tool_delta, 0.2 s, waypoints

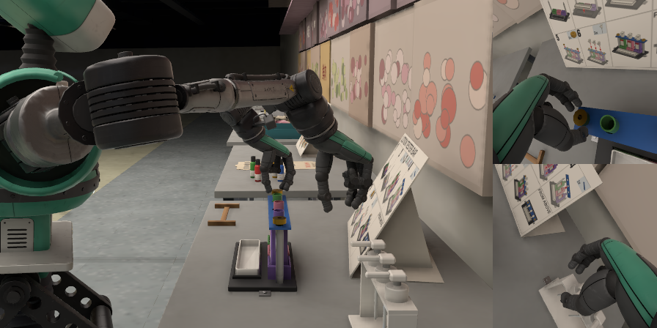R 160 232 924, 0 100 0, 87 0 50, 38, tips 15 20 125, 24 74 125, 7 74 126, -10 40 66, -22 40 59. L 71 287 1308, 0 100 -1, -82 0 -58, 32, tips 15 -23 124, 23 -70 125, 6 -70 125, -10 -40 66, -21 -39 60. Base. Camera 1297, 0 17 98, 100 1 0

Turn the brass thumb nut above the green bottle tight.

R500500500t500500500m500500500r500500500l500500500 L500500499500499442499t500500500i500501500m500500500r500500499l500500500 B500500500
